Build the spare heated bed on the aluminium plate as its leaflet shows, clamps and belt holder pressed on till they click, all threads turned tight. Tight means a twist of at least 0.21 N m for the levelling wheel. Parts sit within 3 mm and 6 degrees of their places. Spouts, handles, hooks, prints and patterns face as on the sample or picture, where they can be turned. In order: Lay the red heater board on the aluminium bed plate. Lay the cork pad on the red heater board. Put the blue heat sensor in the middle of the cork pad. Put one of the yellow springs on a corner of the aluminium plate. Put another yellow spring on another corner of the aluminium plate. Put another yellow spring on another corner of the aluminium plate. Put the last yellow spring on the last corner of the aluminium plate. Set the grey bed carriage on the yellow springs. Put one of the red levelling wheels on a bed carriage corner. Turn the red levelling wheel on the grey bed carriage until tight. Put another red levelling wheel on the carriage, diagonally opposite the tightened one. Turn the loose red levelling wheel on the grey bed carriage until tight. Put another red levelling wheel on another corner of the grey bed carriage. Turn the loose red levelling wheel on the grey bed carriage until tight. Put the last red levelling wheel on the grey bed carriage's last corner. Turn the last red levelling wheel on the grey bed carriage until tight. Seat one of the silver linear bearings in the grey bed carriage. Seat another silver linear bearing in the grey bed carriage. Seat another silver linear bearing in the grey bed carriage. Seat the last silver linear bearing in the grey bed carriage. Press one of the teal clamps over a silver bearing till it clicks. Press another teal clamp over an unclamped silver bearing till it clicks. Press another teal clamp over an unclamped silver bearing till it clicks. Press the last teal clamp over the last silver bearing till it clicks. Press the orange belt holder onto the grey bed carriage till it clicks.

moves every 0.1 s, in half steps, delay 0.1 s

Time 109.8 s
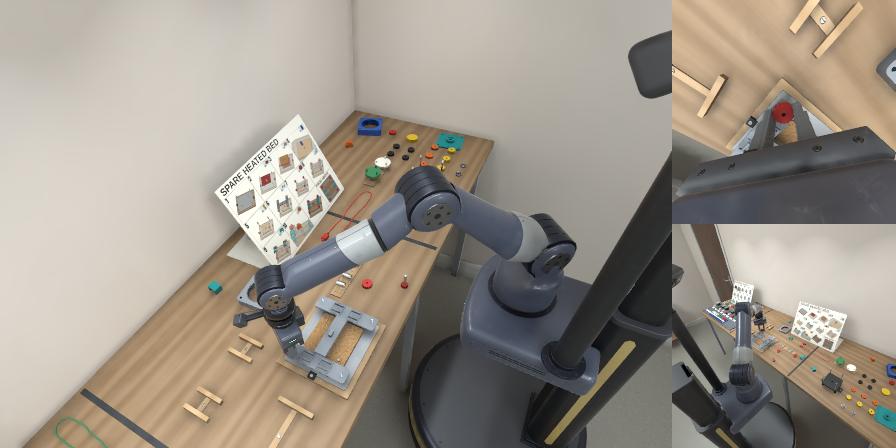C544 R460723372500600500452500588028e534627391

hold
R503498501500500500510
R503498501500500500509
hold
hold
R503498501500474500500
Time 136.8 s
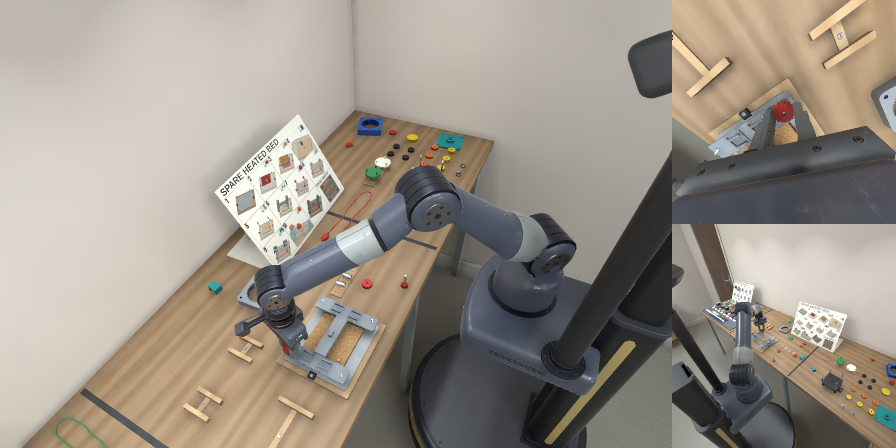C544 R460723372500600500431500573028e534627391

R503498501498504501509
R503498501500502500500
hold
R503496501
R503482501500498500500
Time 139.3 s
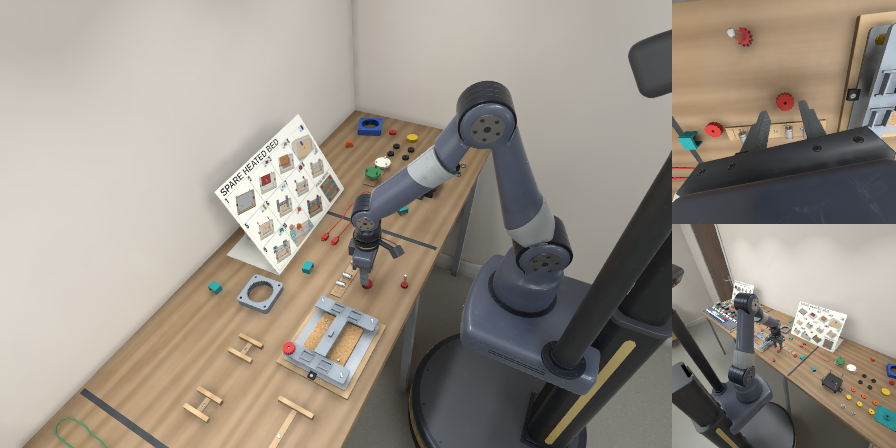C544 R508725425500600500470500405043e561601416

R500498500
R502500499
R502510499
R500520500
R500530500
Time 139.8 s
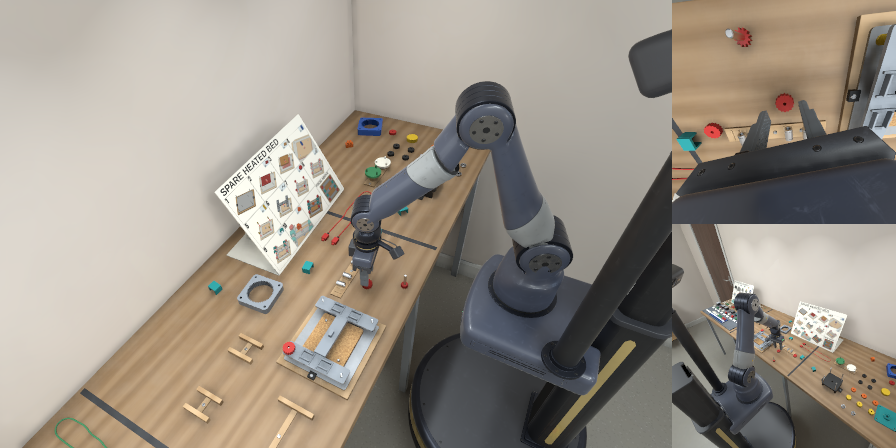C544 R508726425500600500470500405043e560601416

R501536497
R501530497
R500518500
R501506502
hold
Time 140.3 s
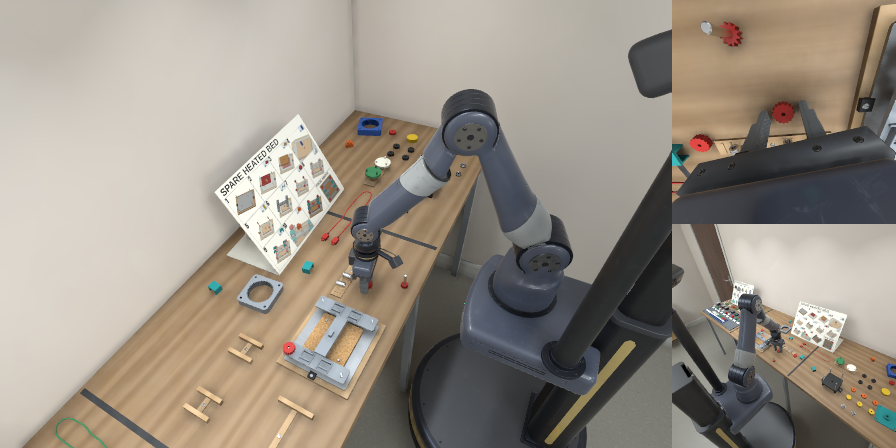C544 R508734425500600500470500405043e555605417

hold
R503498501500500500460
R503498501500500500460
R502500499500500500460
R500500500
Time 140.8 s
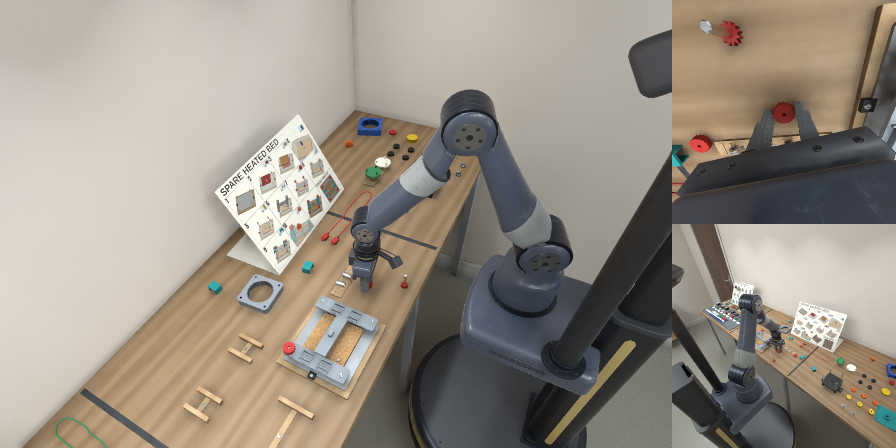C544 R508734425500600500470500405029e554605417

hold
hold
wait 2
R503484501
R503464501
R504436499500496500500
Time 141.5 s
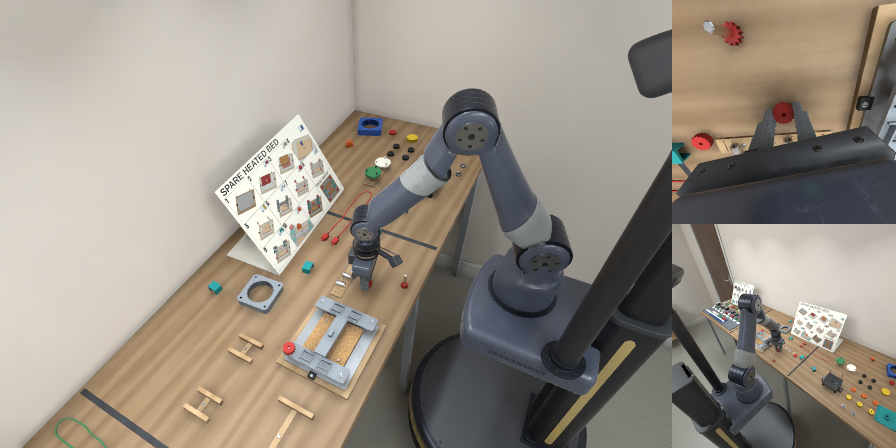C544 R508732425500600500470500405028e555605417

R502418495500486500500
R501424485500460500500
R502442476500434500500
R504466469500416500500
R503484465500406500500
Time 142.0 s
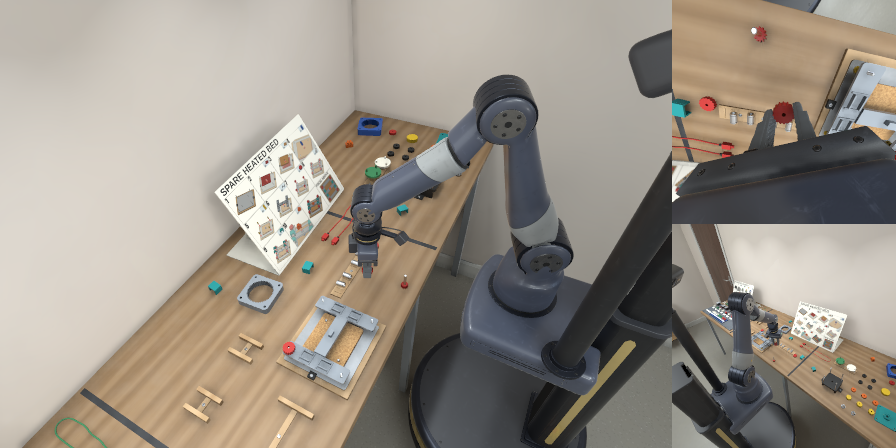C544 R508714421500600500507500400028e568597414

R503496465500404500500
R503498465500402500500
R503500465500400500500
R505500465500402500500
R505500465500404500500
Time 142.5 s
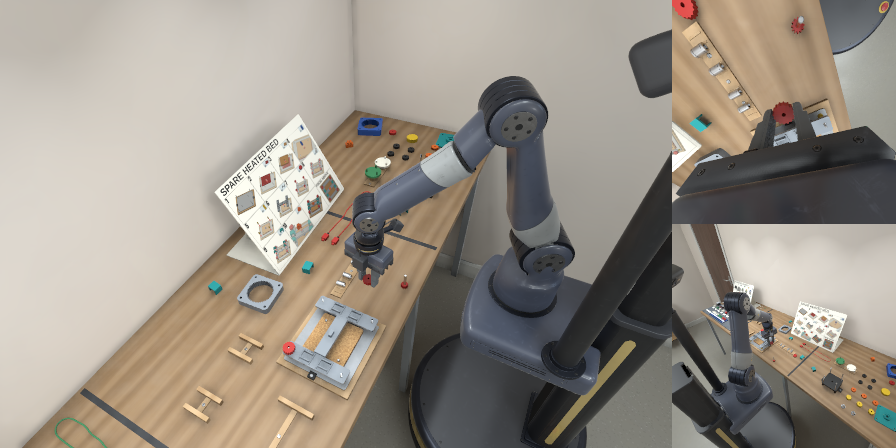C544 R509714411500600500584500445028e570596410

R503498465500402500500
R503498465500400500500
R503500465500402500500
R503500465501402502500
R503498465501402502500
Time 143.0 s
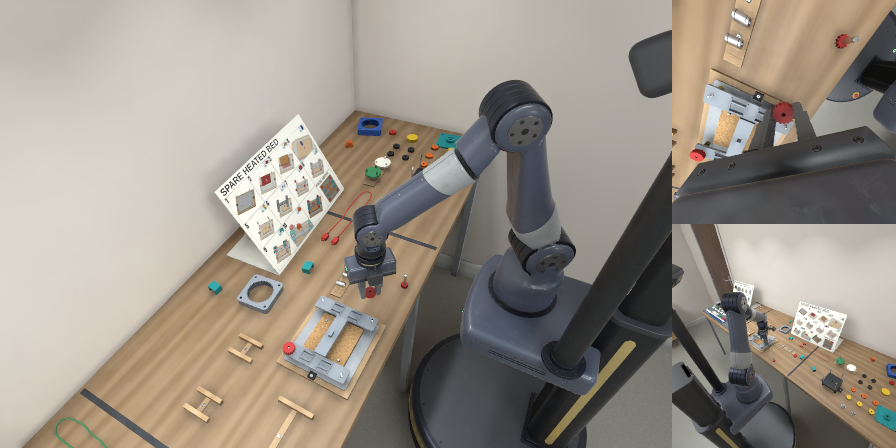C544 R509714401500600500594500534028e570596406

R505500465500402500500
R503502465500404500500
R504508467500408500500
R503514472500418500500
R502520480500442500500
